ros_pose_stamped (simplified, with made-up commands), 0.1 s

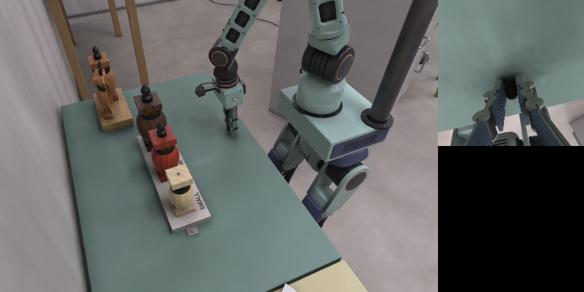R 267 -101 930, -11 0 -99, 0 -100 0, 17. Base. Camera 633 652 1673, -28 -65 -70, -92 40 0
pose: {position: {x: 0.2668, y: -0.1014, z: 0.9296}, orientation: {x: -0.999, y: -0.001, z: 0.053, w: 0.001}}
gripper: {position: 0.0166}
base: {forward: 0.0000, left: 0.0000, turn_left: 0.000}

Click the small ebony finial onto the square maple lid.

pose: {position: {x: 0.2703, y: -0.0985, z: 0.9486}, orientation: {x: -0.999, y: -0.001, z: 0.053, w: 0.001}}
gripper: {position: 0.0083}
